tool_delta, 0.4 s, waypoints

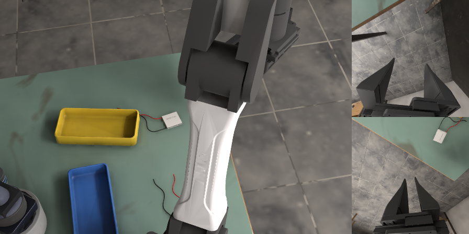R 94 734 664, -5 100 -2, -78 -2 63, 22. L -378 740 944, -4 100 -5, -90 -2 44, 75. Camera 847, -3 78 63, 100 4 0

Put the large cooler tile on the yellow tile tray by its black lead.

R578576510502499553500
